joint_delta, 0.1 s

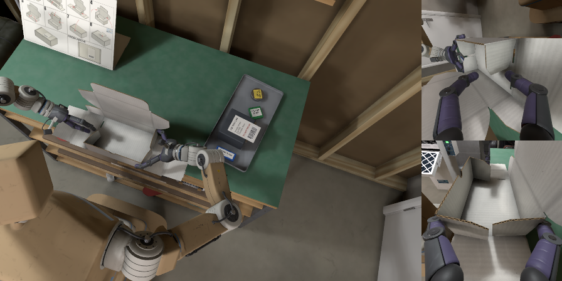R joints 48 41 -58 86 -53 22 122, 397 -97 46, 1 88 -47, 100 -1 0, 126, tips 0 -85 138, 0 82 140. L joints 72 53 -93 104 -31 20 51, 379 123 70, 4 -82 -57, 1 57 -82, 49, tips 0 33 146, 0 -33 147. Torso joints 491. Base. Camera 39 -371 1230, 37 3 -93, 32 -94 9

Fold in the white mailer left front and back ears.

R499499497496499501495500t500512505i500477508 L509528474425512603289501t500501500i500500500 B500500500
